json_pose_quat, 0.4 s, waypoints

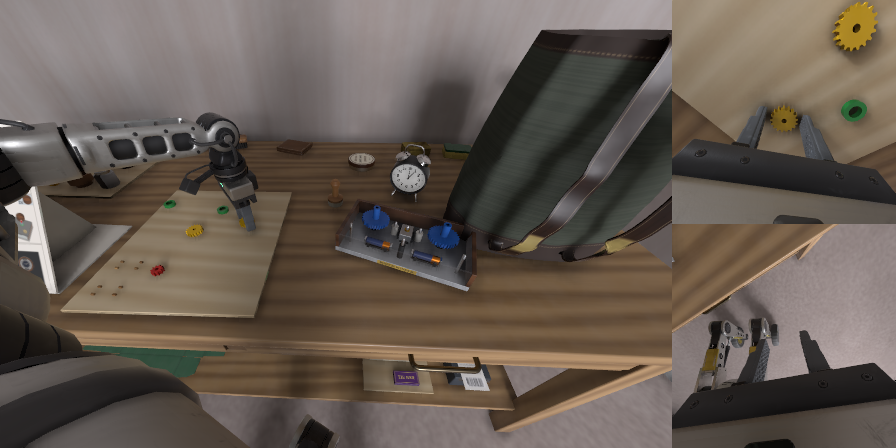R 329 -290 946, 0 0 -100, 16 -99 0, 44. L 412 435 801, 0 -1 -100, 44 90 -1, 47. Base. Head 27 41. Camera 115 38 1171, 67 34 -66, 45 -89 0
{"right": {"position": [0.329, -0.290, 0.946], "rotation": [0.000, -0.997, -0.080, 0.002], "gripper": 0.044}, "left": {"position": [0.412, 0.435, 0.801], "rotation": [0.000, 0.226, 0.974, -0.003], "gripper": 0.047}, "base": [0.000, 0.000, 0.000], "head": [0.471, 0.715]}

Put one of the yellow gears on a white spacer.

{"left": {"position": [0.412, 0.435, 0.800], "rotation": [0.000, 0.230, 0.973, -0.002], "gripper": 0.025}, "head": [0.469, 0.715]}
